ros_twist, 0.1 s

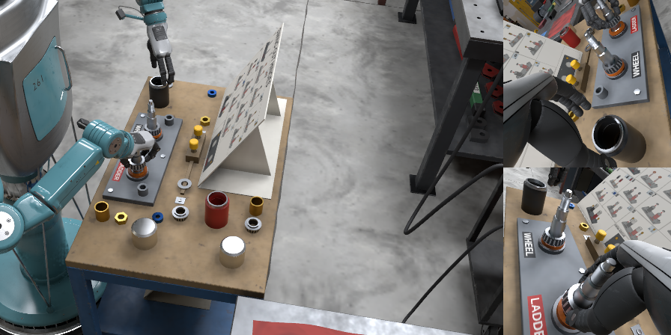R 372 -72 69, -18 22 -96, 67 74 4, 35, tips 14 21 124, 21 70 125, 3 71 125. L 353 246 107, 0 0 -100, -59 81 0, 72, tips 15 -3 125, 21 -90 126, 4 -90 125. Base. Camera 729 -1095 1123, -4 71 -71, 99 14 8

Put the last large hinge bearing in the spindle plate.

right_twist: {linear: {x: 0.003, y: 0.004, z: -0.044}, angular: {x: 0.00, y: 0.00, z: 0.00}}
right_gripper: {position: 0.020}
right_thumb: {thumb_x: 0.000, thumb_y: 0.000, thumb_z: 0.000}
right_index: {index_x: 0.000, index_y: 0.000, index_z: 0.000}
right_middle: {middle_x: 0.000, middle_y: 0.000, middle_z: 0.000}
left_twist: {linear: {x: 0.000, y: 0.000, z: 0.000}, angular: {x: 0.00, y: 0.00, z: 0.00}}
left_gripper: {position: 0.072}
left_thumb: {thumb_x: 0.000, thumb_y: 0.000, thumb_z: 0.000}
left_index: {index_x: 0.000, index_y: 0.000, index_z: 0.000}
left_middle: {middle_x: 0.000, middle_y: 0.000, middle_z: 0.000}
cmd_vel: {linear: {x: 0.000, y: 0.000}, angular: {z: 0.00}}
